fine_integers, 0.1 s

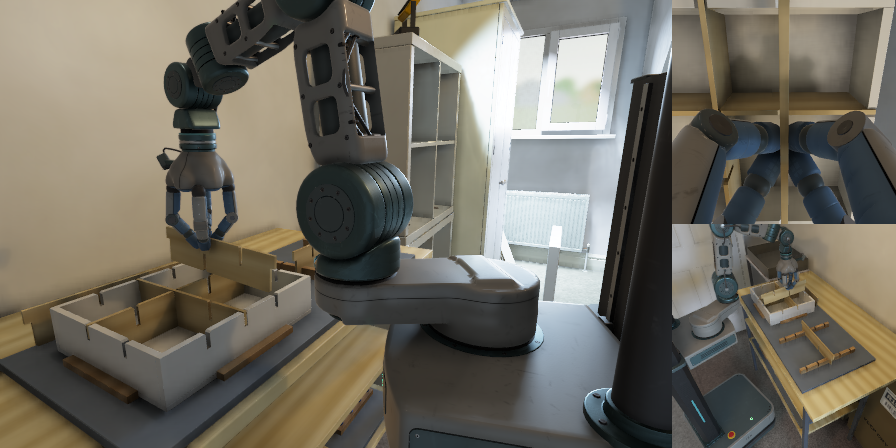R 523 -79 1009, 4 -2 -100, -88 -47 -2, 6, tips 0 -13 156, 12 0 157, 0 13 157, -12 0 157. Base. Camera 128 502 1189, 24 -94 -23, -97 -25 -1
52278,-7909,100928,-26939,16124,-664,608,0,-1251,15551,1248,0,15680,0,1257,15685,-1236,0,15660,0,0,0

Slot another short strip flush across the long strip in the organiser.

52239,-7908,100068,-27068,16187,-737,0,0,802,14200,-2352,100,12881,0,-2334,12857,2362,100,12959,-3,0,-1
